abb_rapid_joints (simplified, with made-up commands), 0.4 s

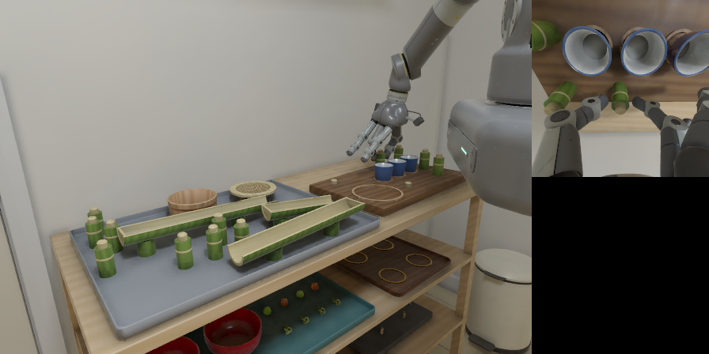R joints 91 62 25 71 -30 51 -137, 274 -682 80, 20 -8 -98, 56 83 5, 40, tips 0 -33 176, 30 123 158, 0 31 178, -30 119 162. Torso joints 844. Base. Camera 240 514 355, 33 -90 -29, -94 -33 -4
MoveAbsJ [91.1,62.1,25.4,70.9,-30.2,51.2,-137.3], v10, fine, tool0;
g_MoveTo 40.3;
Set_thumb [0.0,-32.8,175.6];
Set_index [30.3,123.3,157.8];
Set_middle [0.0,30.8,177.9];
Set_ring [-30.3,119.5,161.5];
Set_torso [843.6];
Set_base [0.0,0.0,0.0];

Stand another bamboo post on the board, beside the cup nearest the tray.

MoveAbsJ [91.4,59.9,25.8,71.4,-30.1,53.0,-137.8], v60, fine, tool0;
g_MoveTo 40.6;
Set_thumb [0.0,-32.4,175.4];
Set_index [30.3,123.9,157.3];
Set_middle [0.0,30.5,177.8];
Set_ring [-30.3,124.9,156.6];
